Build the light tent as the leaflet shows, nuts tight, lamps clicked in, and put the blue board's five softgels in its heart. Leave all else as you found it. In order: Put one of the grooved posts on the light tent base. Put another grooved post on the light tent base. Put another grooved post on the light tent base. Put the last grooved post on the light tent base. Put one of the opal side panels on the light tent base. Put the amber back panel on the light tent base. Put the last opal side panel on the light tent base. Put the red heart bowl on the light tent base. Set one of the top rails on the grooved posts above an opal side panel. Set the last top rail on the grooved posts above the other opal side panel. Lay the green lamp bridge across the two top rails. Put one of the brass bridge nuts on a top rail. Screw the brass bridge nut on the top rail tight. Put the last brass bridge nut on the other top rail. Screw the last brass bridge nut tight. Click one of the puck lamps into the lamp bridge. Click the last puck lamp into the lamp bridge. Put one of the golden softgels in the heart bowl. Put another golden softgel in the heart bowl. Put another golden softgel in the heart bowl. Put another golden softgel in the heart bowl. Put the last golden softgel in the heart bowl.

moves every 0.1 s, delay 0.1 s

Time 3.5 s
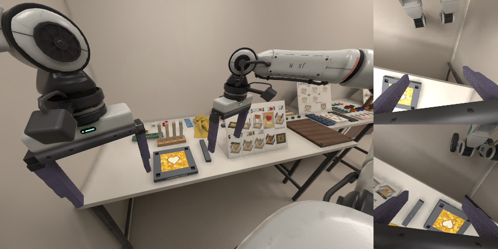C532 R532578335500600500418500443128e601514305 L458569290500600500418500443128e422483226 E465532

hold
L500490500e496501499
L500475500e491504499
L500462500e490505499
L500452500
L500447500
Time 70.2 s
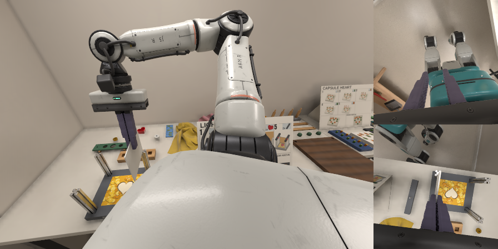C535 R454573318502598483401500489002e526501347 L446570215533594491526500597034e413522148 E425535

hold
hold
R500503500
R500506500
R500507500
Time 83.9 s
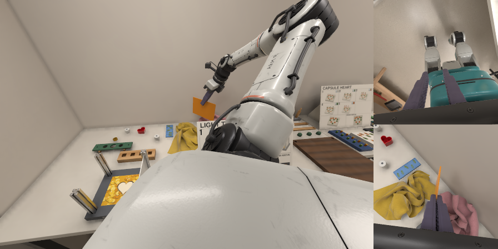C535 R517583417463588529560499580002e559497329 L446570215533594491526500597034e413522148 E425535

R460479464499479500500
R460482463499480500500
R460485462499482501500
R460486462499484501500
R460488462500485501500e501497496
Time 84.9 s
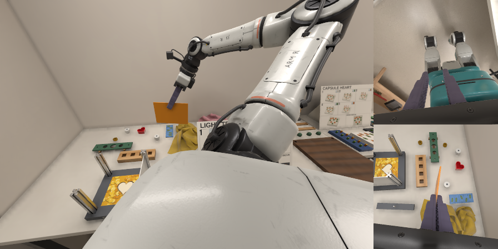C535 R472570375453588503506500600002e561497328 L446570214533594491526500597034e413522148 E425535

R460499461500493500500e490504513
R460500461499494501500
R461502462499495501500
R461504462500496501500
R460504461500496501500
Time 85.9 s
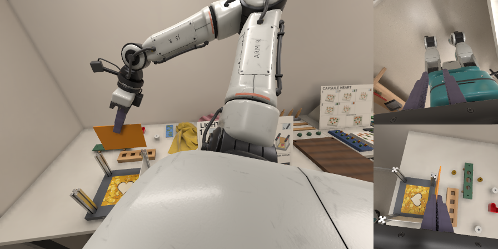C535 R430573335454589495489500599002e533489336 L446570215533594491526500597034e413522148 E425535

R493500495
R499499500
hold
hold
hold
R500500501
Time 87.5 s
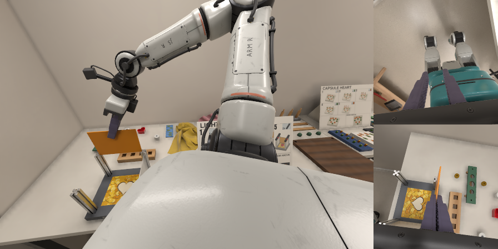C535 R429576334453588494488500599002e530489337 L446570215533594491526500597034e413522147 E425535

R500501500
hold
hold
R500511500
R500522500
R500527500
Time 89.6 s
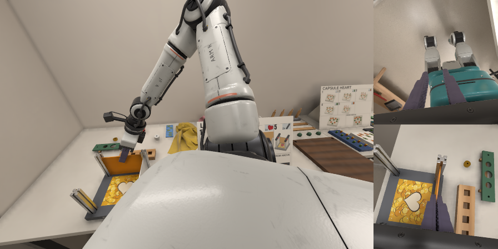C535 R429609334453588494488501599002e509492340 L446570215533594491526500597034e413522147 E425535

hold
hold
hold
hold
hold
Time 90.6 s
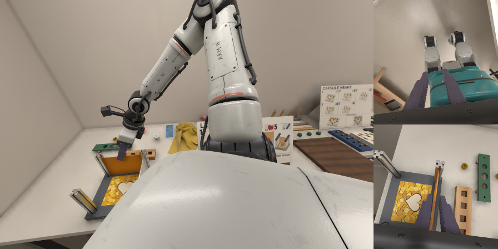C535 R429600334453588496490500599017e516490339 L446570215533594491526500597034e413522148 E425535

R515479521499514497500e527497496
R525487537500524495500e526497495
R531494543500528495500e523499496
R533499545499530495500e519501498
R534501546498531495500e516504500
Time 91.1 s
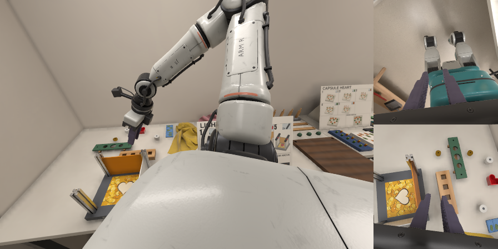C535 R442594353461591512531501595025e530489338 L446570215533594491526500597034e413522148 E425535

R535501547498532494500e513506502
R536501547498532494500e509505501
R537502545497533495500
R538501544496533496500
R540500542496533496500
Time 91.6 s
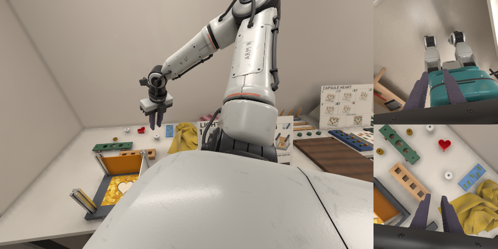C535 R462594377481595523581501559025e535491338 L446570215533594491526500597034e413522148 E425535

R541500539495534496500
R542501537495534497500
R543501534495534498500
R545501531494535499500
R546500529494536500500
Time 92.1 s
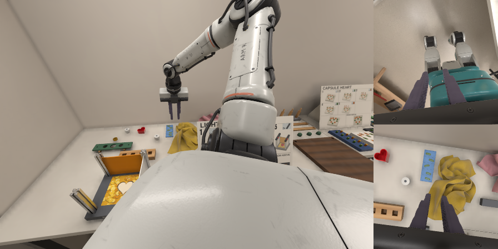C535 R486594397500598518600501497025e535493339 L446570215533594491526500597034e413522148 E425535

R546500527494536500500
R547500523494536501500
R549501520495536502500
R550500518496536503500
R550500516496537504500
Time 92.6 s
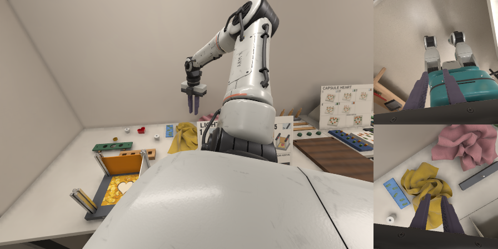C535 R513594410503600505574501433025e538498342 L446570215533594491526500597034e413522147 E425535

R550500513496537504500
R551500511496537505500
R552500508498536505500
R552500505499535505500
R552500503499535506500
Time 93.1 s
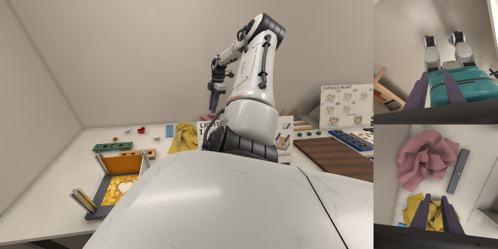C535 R541594415493600499512500401025e546504344 L446570215533594491526500597034e413522147 E425535

R553500501500535506500
R553500499501534505500
R553499497502533504500
R553500495502533504500
R553499493503532504500
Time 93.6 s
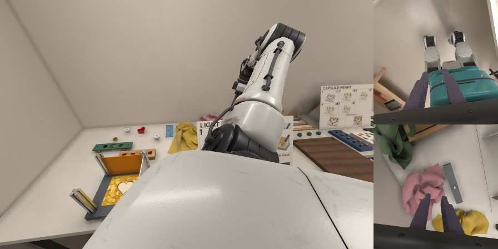C535 R571594414484598509449500414025e557508339 L446570215533594491526500597034e413522148 E425535

R553500492504531504500
R554499491504531503500
R554499491504531503500
R554500491504531502500
R553504492505530501500
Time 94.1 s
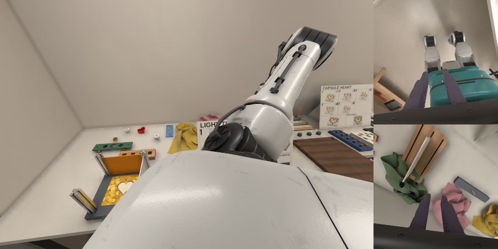C535 R600594409488596526409499459025e568510331 L446570215533594491526500597034e413522148 E425535

R549509492505528501500
R536516494503520500500
R521520497501512499500
R508515500
R502505500500501499500
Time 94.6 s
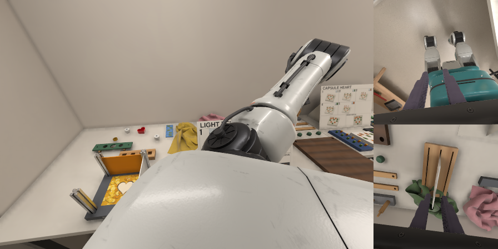C535 R617602406496594534400500491025e573515329 L446570215533594491526500597034e413522147 E425535

hold
hold
R500500500500500500500
hold
R500505500
R500513500
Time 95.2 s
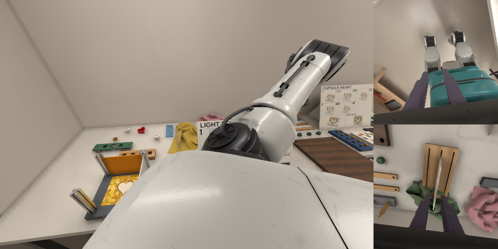C535 R617602406497594534400500491025e573515329 L446570215533594491526500597034e413522148 E425535

R500520500
R500522501
R500519500
R500514500
R500509500
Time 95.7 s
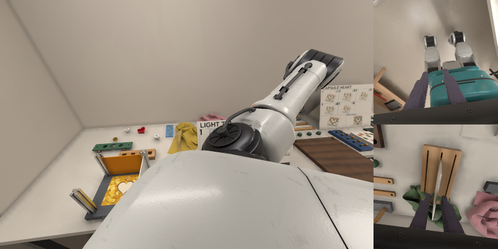C535 R617612406497594534400500491025e575521330 L446570215533594491526500597034e413522147 E425535

hold
hold
R500499500500500500475
hold
R500500500
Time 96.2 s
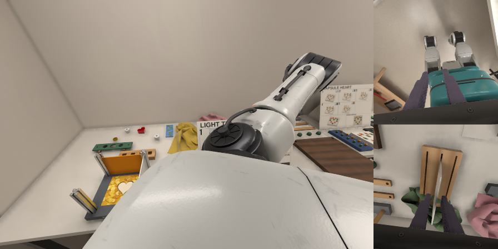C535 R617613406497594534400500491019e575521330 L446570215533594491526500597034e413522148 E425535

hold
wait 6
R501500499
hold
R500500499
hold
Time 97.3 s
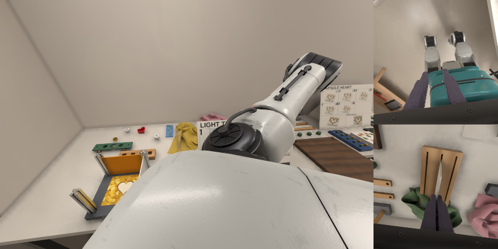C535 R617613406497594534400500491002e575521330 L446570215533594491526500597034e413522148 E425535

hold
E502501
E518506
E545514
E570522
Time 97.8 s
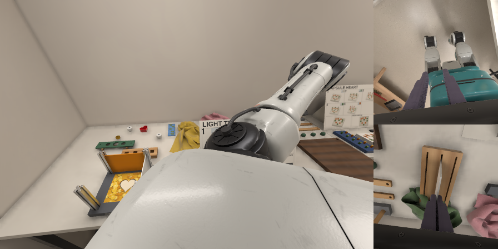C536 R630613397499594534400500498002e582521324 L446569218532594489533500595034e408521154 E429536

E579525
E565521
hold
hold
hold
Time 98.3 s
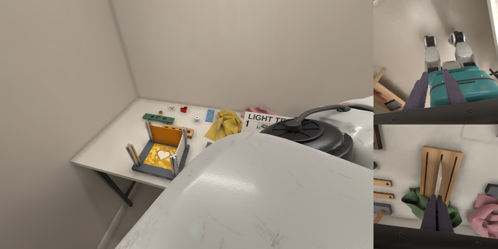C542 R675610351509594533404500528002e608518295 L446567235528594480559500581034e391519184 E447542

hold
hold
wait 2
R500489500
R499477501500499500500e497487495
R493472503500496500500
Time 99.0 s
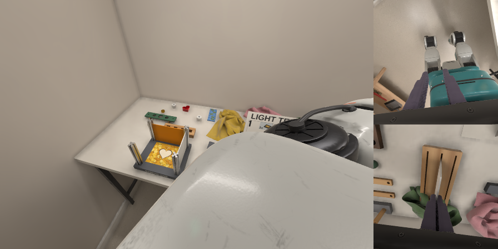C542 R676606350510594533404500528002e607515294 L446567235527594480560500580034e391519185 E447542

R483474507500490500500
R468480514500480500500
R454485520500472501500
R449489522500469501500
R447491523501468501500
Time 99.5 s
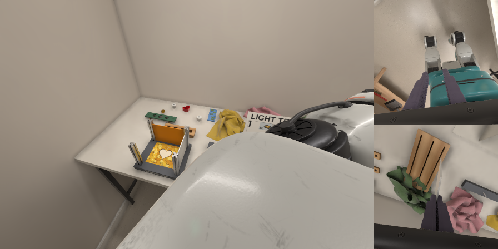C542 R657595358496594533401500488002e603505293 L446567235527594480560500580034e391519185 E447542

R447491523501468501500
R448491522500468501500
R448491521500469500500
R448491519500470500500
R447490517500471501500
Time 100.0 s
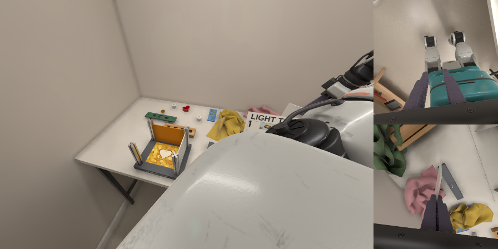C542 R627590370478594525425501433002e599500297 L446567235527594480560500580034e391519185 E447542

R447490516500472501500e494498509
R447490514500473501500
R447489513500475501500
R447489511500477501500
R447489509501478501500
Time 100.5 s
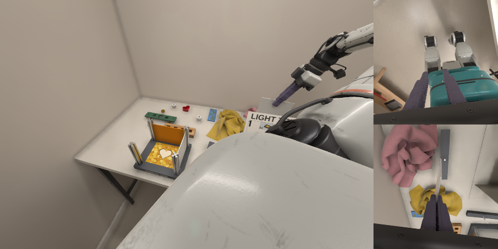C542 R598584378468594511467500406002e594497303 L446567235527594480560500580034e391519185 E447542

R446488507501479501500
R447487506500481501500
R447487504500483501500
R447488502500484501500
R447487500500485500500
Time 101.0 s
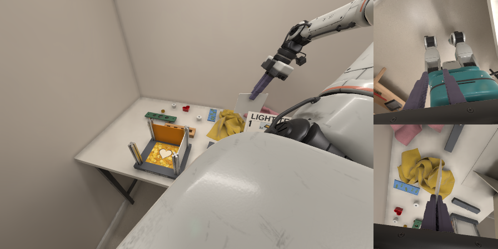C542 R568578380466594499503500400002e587493309 L446567235527594480560500580034e391519185 E447542

R446488498500485500500
R446488496500485501500
R447489494500486501500
R447491491500486501500
R447492489500485501500
